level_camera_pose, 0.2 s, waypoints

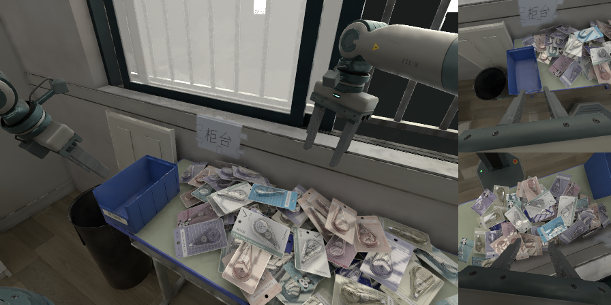R 232 318 508, -11 99 1, -53 -7 85, 72. L -327 345 474, 23 89 40, 88 -1 -48, 48. Camera 611, 0 53 85, 100 0 0
R558580377489599501447493585072 L418586369523589540588499452048

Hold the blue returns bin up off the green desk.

R552586381484599504466491593072 L410596376530577556588499453048
